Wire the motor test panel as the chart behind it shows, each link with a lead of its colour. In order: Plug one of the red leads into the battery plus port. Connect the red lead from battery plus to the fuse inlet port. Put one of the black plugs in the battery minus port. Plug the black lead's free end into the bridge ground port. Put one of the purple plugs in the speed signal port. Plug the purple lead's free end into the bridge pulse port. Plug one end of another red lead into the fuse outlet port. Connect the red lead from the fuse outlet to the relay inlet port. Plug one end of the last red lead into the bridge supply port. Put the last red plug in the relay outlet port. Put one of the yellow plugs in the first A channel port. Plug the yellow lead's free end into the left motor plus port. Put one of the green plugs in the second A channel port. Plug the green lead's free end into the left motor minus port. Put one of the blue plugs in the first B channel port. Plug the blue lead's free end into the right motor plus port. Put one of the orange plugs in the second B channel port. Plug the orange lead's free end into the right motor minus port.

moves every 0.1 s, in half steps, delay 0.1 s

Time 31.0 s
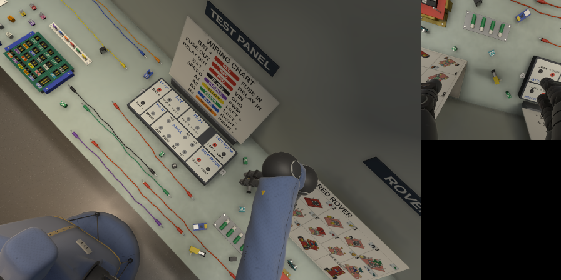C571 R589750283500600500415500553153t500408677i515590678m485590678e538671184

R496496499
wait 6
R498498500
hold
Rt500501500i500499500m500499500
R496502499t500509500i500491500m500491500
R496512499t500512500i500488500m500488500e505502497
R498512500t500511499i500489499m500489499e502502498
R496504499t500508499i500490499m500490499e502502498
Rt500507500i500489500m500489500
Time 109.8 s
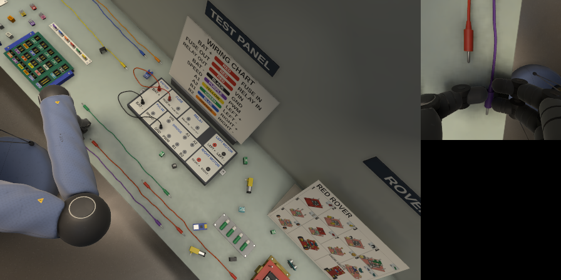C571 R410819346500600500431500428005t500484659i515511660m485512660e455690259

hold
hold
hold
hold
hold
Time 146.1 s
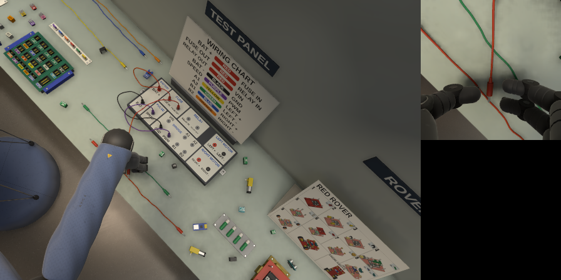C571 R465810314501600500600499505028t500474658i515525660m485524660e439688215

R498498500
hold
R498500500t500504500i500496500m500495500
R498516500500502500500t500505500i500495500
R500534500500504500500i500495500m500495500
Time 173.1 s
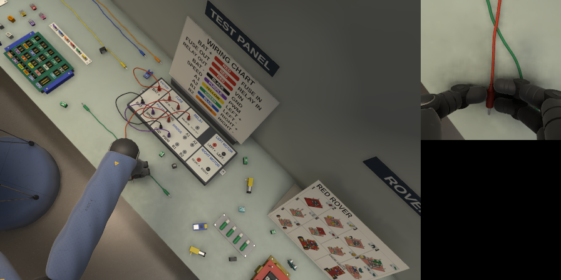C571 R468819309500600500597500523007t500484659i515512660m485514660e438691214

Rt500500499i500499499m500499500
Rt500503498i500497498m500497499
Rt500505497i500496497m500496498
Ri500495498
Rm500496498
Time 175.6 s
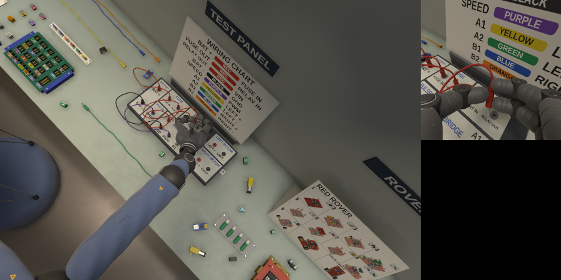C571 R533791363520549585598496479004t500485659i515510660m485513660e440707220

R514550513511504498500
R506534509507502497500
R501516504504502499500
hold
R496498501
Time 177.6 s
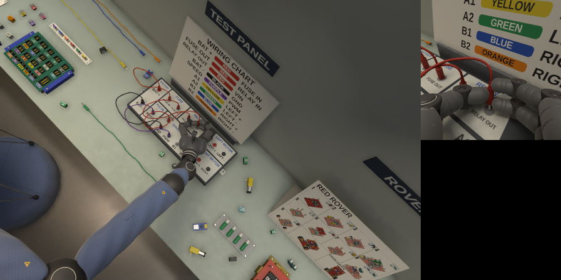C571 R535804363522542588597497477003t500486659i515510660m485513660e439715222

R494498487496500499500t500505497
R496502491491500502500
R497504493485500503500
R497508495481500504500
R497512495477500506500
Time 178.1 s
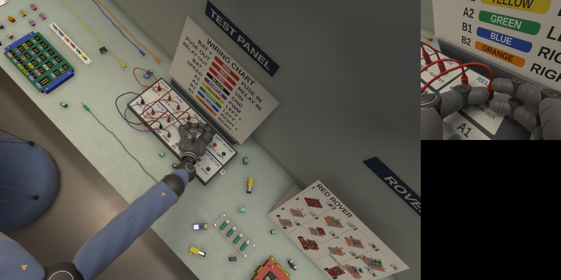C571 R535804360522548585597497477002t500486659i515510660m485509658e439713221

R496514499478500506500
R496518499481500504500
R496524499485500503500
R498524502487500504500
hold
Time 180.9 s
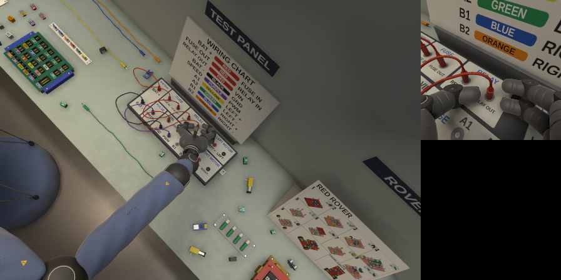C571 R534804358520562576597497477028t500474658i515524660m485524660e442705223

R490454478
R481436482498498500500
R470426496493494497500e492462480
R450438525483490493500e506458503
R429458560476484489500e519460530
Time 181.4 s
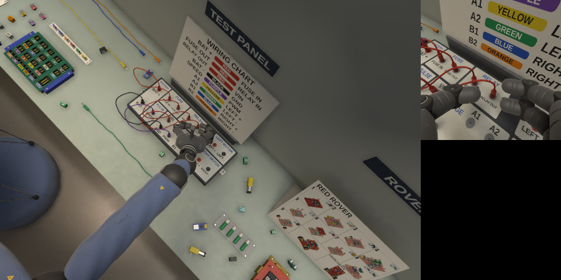C571 R530791355519564574598494480028t500474658i515524660m485525660e439699217

R413480583470480488500e530464555
R405492594466476487500e540468577
R402496597466474487500e543466592
R402494597465474489500e545464604
R400496597465474491500
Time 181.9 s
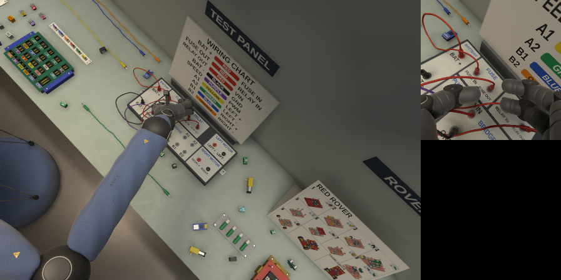C571 R506788377515581557598480503028t500474658i515524660m485525660e446689230

R400498597465472491500e539460634
R400498597467470494500e534456649
R402498597466470496500e527456658
R404500596466470496500e519470667
R407506592468472498500e509484663
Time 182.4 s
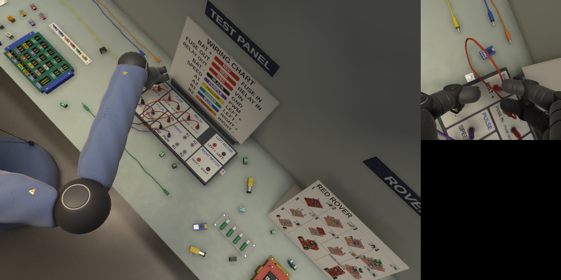C571 R481788402509594534591479535028t500474658i515524660m485525660e456678266

R410520589471472501500
R413540583471472501500
R418552578473474501500e481510663
R423560575477476502500e475522650
R435558563481480502500e470526633
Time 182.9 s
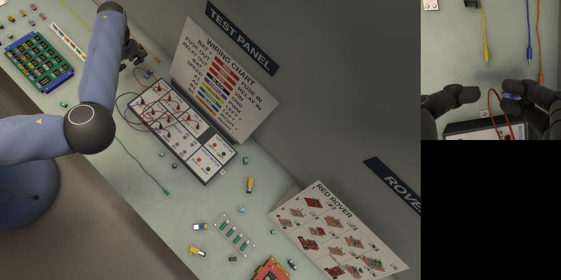C571 R458798424503599511579492561028t500474658i515524660m485525660e455676309

R448554549485484503500
R463542532489488502500
R478524518494494501500
R488510510498498500500
hold
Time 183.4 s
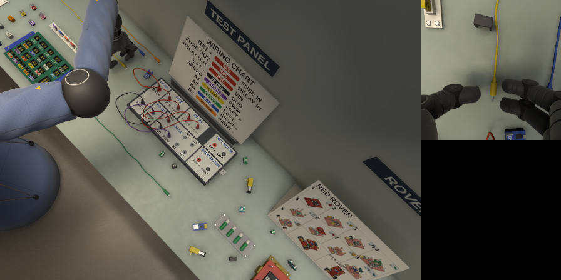C571 R448810434500600500572501570028t500474658i515524660m485525660e449682333

hold
R500502502t500502500i500499500m500499500
R504518503t500506500i500495500m500495500
R509536504
R507538503i500495500m500495500
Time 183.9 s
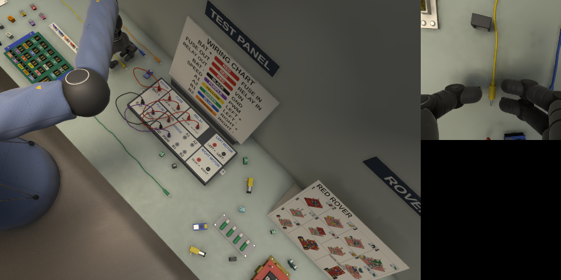C571 R449814435500600500571500570021t500478658i515521660m485521660e448685335

R504530503t500503500i500495500m500495500
R498518500i500495500m500495500
R496508499t500503500i500495500m500495500
R498500500t500503500i500495500m500495500
Rt500504500i500495500m500495500
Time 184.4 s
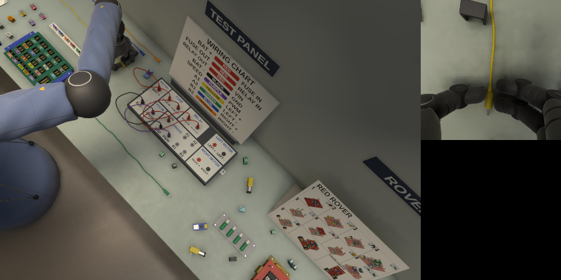C571 R449819435500600500572500570011t500482658i515515660m485515660e448689336

Rt500504500i500495500m500495500
Rt500499500i500495500m500500501
Rt500500499i500499500m500499500
Rt500503499i500498499m500497499
Rt500506498i500497498m500496498
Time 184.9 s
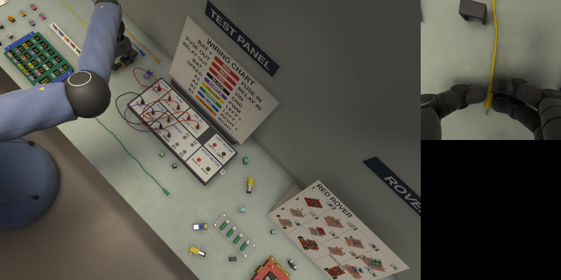C571 R450819435500600500572500570006t500483658i515510660m485512660e448689336

hold
Rm500496498
R496494499t500505498i500496498
R498486500
R504466499502502498500
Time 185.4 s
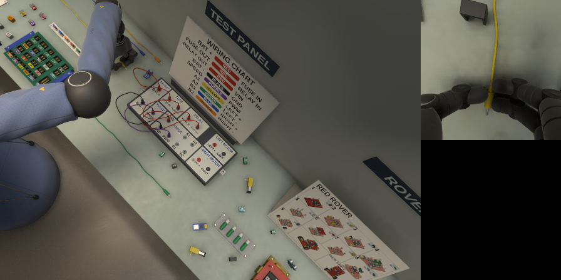C571 R449819435500600500572500570004t500485658i515510660m485512660e448689336

R511446494506504499500e509468473
R527420487512508500500e519458443
R545400480518512501500e524458417
R556388474524514503500e527462393
R560382473526516503500e523464382
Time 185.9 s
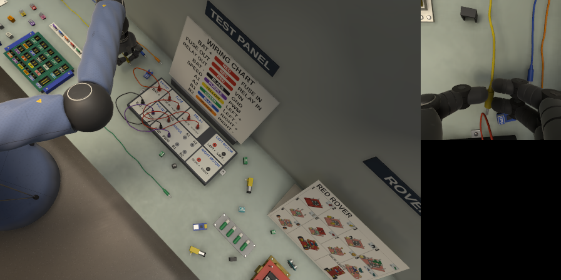C571 R457800432500599511576493564004t500485658i515510660m485512660e452679323

R563382469527516505500e518474383
R560392465527514505500e514482376
R556416443527514505500e510498363
R548448420525514507500e505516348
R543474402525514507500e496516342
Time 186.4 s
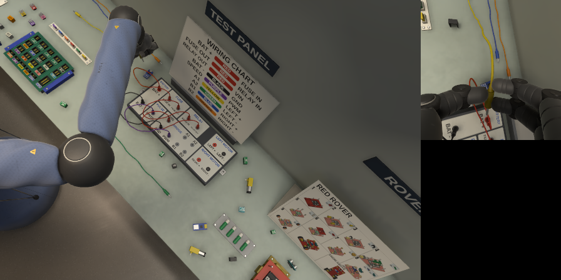C571 R473773421500594535585482549004t500485658i515510660m485512660e456672289

R538494395525512507500e487528345
R533502390523512506500e479542345
R534504388523512508500e469544343
R536502387525512509500e459542352
R537502381527512509500
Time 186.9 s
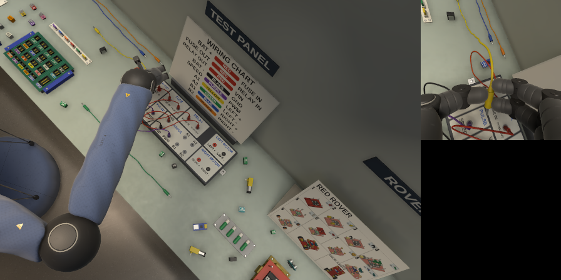C571 R485773389499583556592478533004t500485658i515510660m485512660e449681239

R540498375527512509500
R539506371526512511500
R544504376528510514500e437534384
R555514396530510514500e449532415
R569526428530512514500e466540453
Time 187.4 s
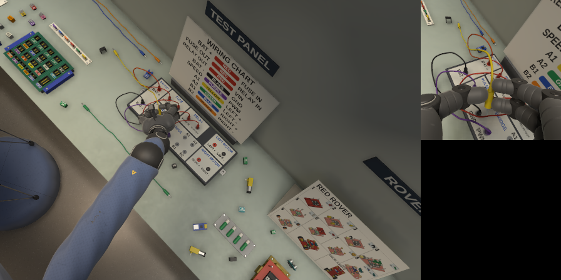C571 R496774359499568573596481519004t500485658i515510660m485512660e436689210

R586542468532512516500e496544499
R592560497532510516500
R579570513528508514500
R557572513520508510500
R531568510511506504500
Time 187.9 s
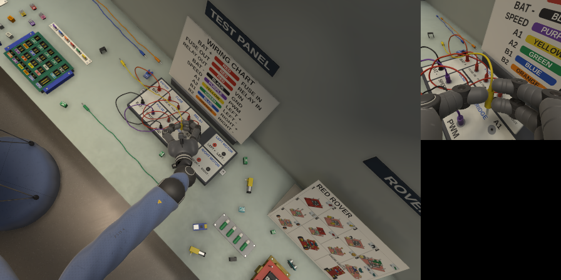C571 R519789354498545589600493506004t500485658i515510660m485512660e436704212

R511560506506504501500
R503544507e511530527
R501530504e508518520
hold
R496502501
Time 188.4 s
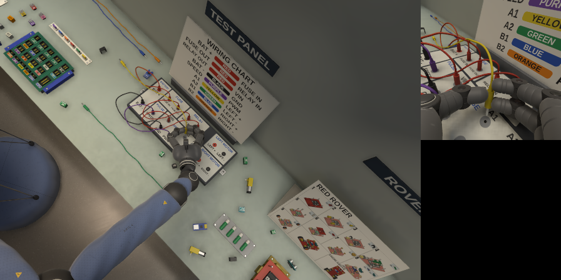C571 R522800355498543590600493505004t500485658i515510660m485512660e437710216

hold
hold
hold
hold
R498500500
R499504496
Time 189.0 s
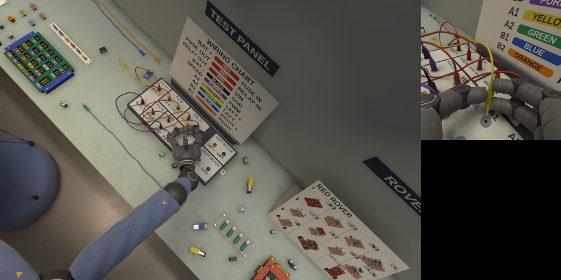C571 R521801355499543590600493505004t500485658i515510660m485512660e437710216

R497506493
R497506493500500498500
R496508497
R498508502
R498504502
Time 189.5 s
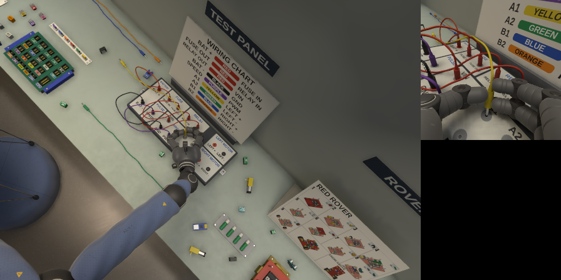C571 R521804353499543590600493505004t500485658i515510660m485512660e437712217

R498500498
R498498491
R496496487t500503498i500498499m500497499
R497496485
R499498485
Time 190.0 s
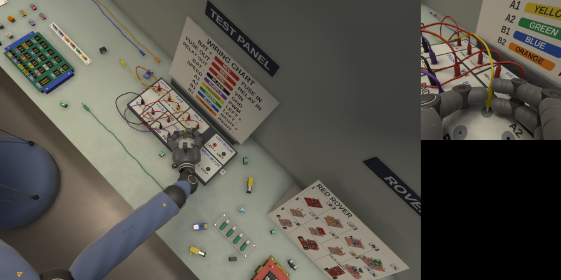C571 R521804352499543590600492505004t500485659i515510660m485511660e437712215

R499498485t500505498i500497499m500496498
R499500485496500499500
R500502490490500500500
R499504494484500501500t500505497i500495498m500497499
R498508498478500500500
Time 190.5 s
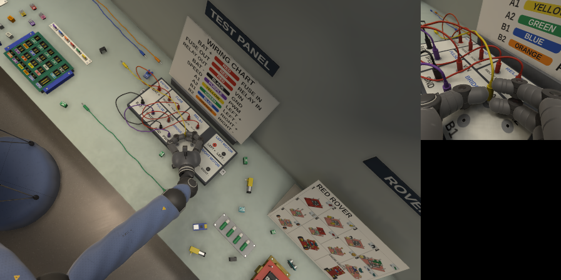C571 R522804349499547588600493505002t500485659i515511660m485508658e437709215

R498512498476500499500
R496518497478500500500e516478523
R494524499482498501500e514482525
R495524503486498499500
R495524503488500500500
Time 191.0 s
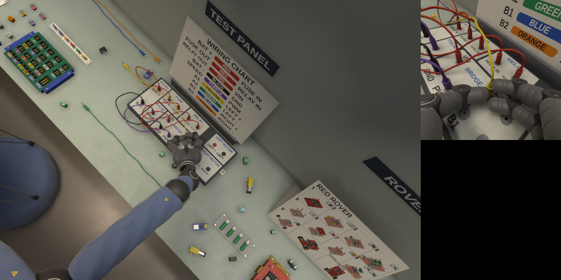C571 R522806348499560580600493506002t500485659i515510659m485507658e439703218

hold
R494518501496500501500
R496502501500500500500
R495494503504500501500
R495488505
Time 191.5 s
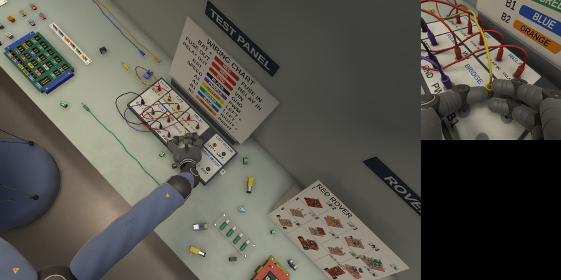C571 R522807347499563577600494506002t500483659i515509657m485507658e440702219

R495482505
hold
R495486505t500507497m500499500
hold
Rt500506497i500495498
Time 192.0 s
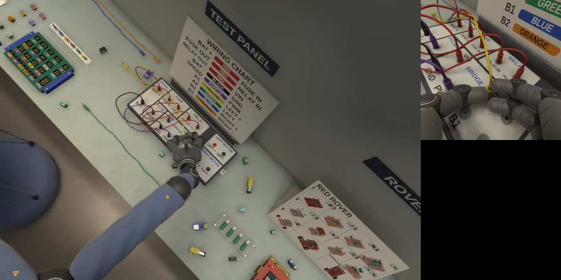C571 R522805347499562578600494506000t500485659i515509660m485507658e439702218

R498496500m500499500
hold
Rt500506497m500499500
R498496502
hold
R499494504t500503497i500498498m500503500
R499494506t500495499i500506499m500511501
Rt500489500i500513500m500518502
Rt500488501i500514500m500516502
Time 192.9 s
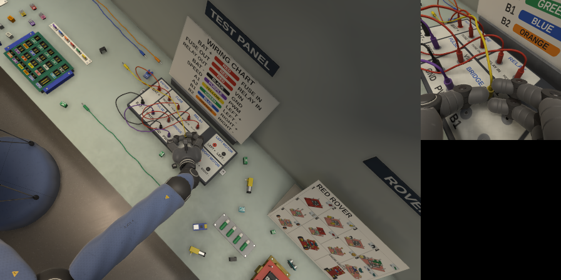C571 R522805347499562578600494506002t500485659i515511660m485508658e439702218

Rt500492500
R498496500m500505500
hold
hold
hold
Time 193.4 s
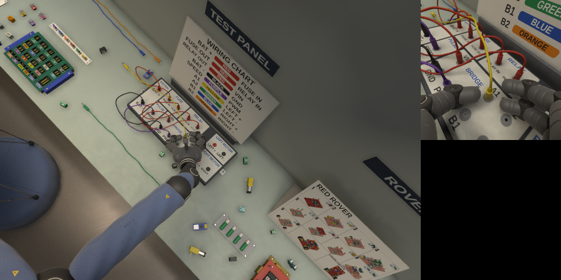C571 R522805348499562578600494506029t500474658i515525660m485525660e439702218

hold
R497492495
R498484489
R498466481
R496448477
R489430482498492491500
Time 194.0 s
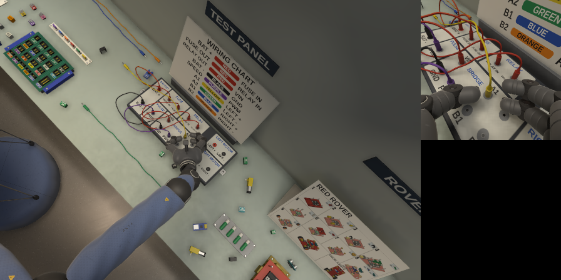C571 R522800345499562578600494506029t500474659i515525660m485525660e438701216

R480418496494482478500
R466428528489466459500e504452503
R450450558482448444500e521450528
R440474580478434433500e531450553
R434488587475426430500e536454566
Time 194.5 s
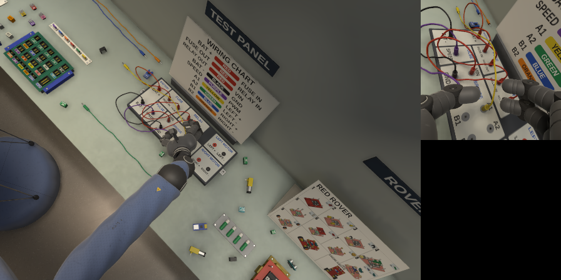C571 R514785351499570572585463537029t500474659i515525660m485525660e438690213

R432494589474422432500e539452575
R432498587476420434500e538448587
R434494587477416439500e538442597
R432498587474412442500e538440611
R432498587476410446500e533440623
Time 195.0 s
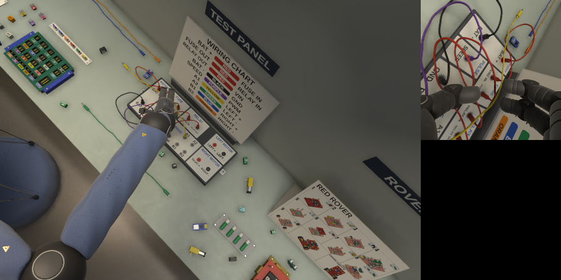C571 R495785376499586552495448585029t500474659i515525660m485525660e449672239

R434496589477410451500e527434634
R432496587476406455500e522444641
R434496587475404459500e517464636
R435496583474406465500e516500629
R435498583475406469500e514524627
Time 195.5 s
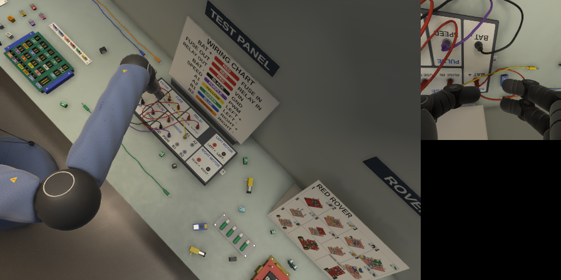C571 R480785397499594533420480557029t500474659i515525660m485525660e453660267

R437498582477406473500e506516627
R437498582477406479500e494492637
R438500580479408484500e488496638
R441504576478412486500e481498641
R449520564481424490500e475496628
